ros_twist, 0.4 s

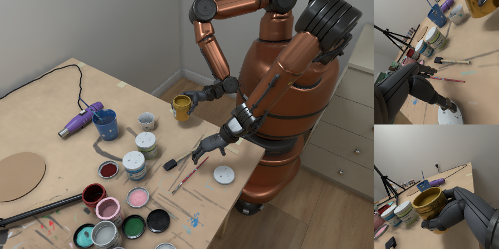R 485 114 89, 66 71 -24, 73 -68 0, 57, tips 12 4 104, 17 73 106, 3 75 105, -11 76 102. L 427 329 64, 0 0 -100, -100 4 0, 81, tips 13 10 103, 17 -86 105, 3 -90 105, -11 -90 102. Camera 599 828 784, -13 -67 -74, -98 19 0

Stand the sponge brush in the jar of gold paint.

right_twist: {linear: {x: 0.000, y: 0.000, z: 0.000}, angular: {x: 0.00, y: 0.00, z: 0.00}}
right_gripper: {position: 0.042}
right_thumb: {thumb_x: 0.000, thumb_y: 0.000, thumb_z: 0.000}
right_index: {index_x: 0.000, index_y: 0.000, index_z: 0.000}
right_middle: {middle_x: 0.000, middle_y: 0.000, middle_z: 0.000}
right_ring: {ring_x: 0.000, ring_y: 0.000, ring_z: 0.000}
left_twist: {linear: {x: 0.028, y: -0.040, z: 0.005}, angular: {x: 0.00, y: 0.01, z: -0.74}}
left_gripper: {position: 0.081}
left_thumb: {thumb_x: 0.000, thumb_y: 0.000, thumb_z: 0.000}
left_index: {index_x: 0.000, index_y: 0.000, index_z: 0.000}
left_middle: {middle_x: 0.000, middle_y: 0.000, middle_z: 0.000}
left_ring: {ring_x: 0.000, ring_y: 0.000, ring_z: 0.000}
